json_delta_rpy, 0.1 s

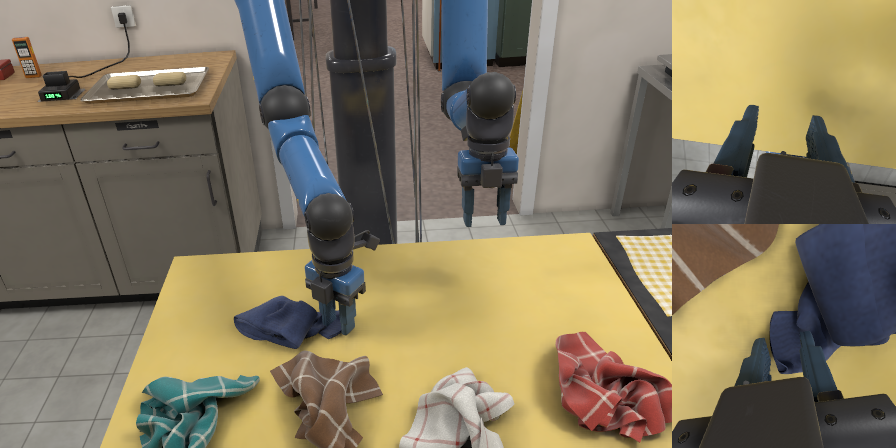R 574 -74 814, 0 0 -100, -60 -80 0, 32. L 468 200 951, 8 0 -100, -1 -100 0, 50. Base. Camera 1391 -22 1547, -84 -4 -54, 0 100 -7

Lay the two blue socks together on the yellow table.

{"right": {"position": {"x": -0.8, "y": -0.4, "z": -0.1}, "rotation": {"roll": -0.2, "pitch": 0.0, "yaw": 0.0}, "grip": 0.24}}
